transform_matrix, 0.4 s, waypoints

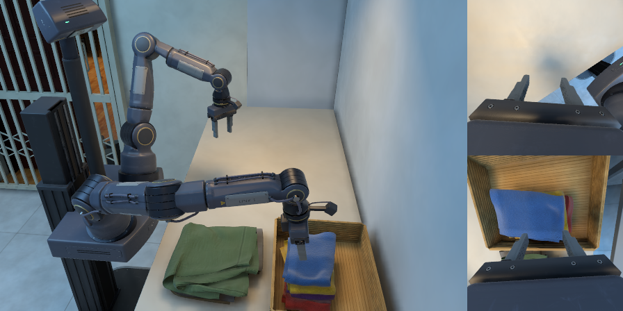R 682 -286 196, 18 12 -98, 1 -99 -12, 66. L 383 291 232, 0 0 -100, -70 -71 0, 60. Base. Camera 591 -1095 973, -10 85 -52, 99 11 -1
right matrix: 0.984 0.009 0.178 0.682 -0.013 -0.993 0.117 -0.286 0.178 -0.117 -0.977 0.196; gripper: 0.066
left matrix: 0.712 -0.702 -0.002 0.383 -0.702 -0.712 -0.004 0.291 0.001 0.004 -1.000 0.232; gripper: 0.060
base: 0.000 0.000 0.000

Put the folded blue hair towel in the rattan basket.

right matrix: 0.973 0.005 0.232 0.648 -0.001 -1.000 0.026 -0.220 0.232 -0.026 -0.972 0.232; gripper: 0.072
left matrix: 0.706 -0.708 0.000 0.383 -0.708 -0.706 -0.004 0.292 0.003 0.003 -1.000 0.232
base: 0.000 0.001 0.000
